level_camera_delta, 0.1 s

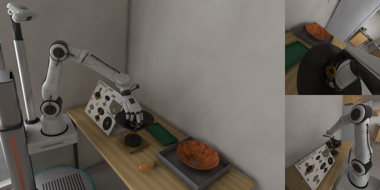R 3 741 1150, 1 100 0, 57 0 -82, 48, tips 20 31 176, 34 100 178, 9 102 178, -14 61 79, -31 60 72. Camera 905, 3 42 91, 100 -8 0

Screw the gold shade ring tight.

R498500499499528502485t502524494i498487497m499486496r500500500l501500500
